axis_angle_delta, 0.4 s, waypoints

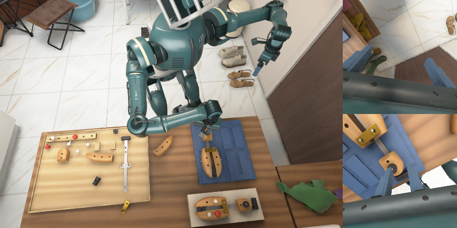R 433 -90 870, 0 0 -100, -71 -70 0, 29. L 318 322 980, -1 0 -100, -39 92 0, 110. Base. Camera 666 -434 1756, -39 25 -89, 51 86 2

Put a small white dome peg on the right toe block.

right position: -6.7 -15.3 0.7; rotation: -0.01 0.01 -1.00 25.4
left position: 0.0 -0.1 0.0; rotation: 0.97 -0.23 0.00 0.1
base: 0.0 0.0 0.0
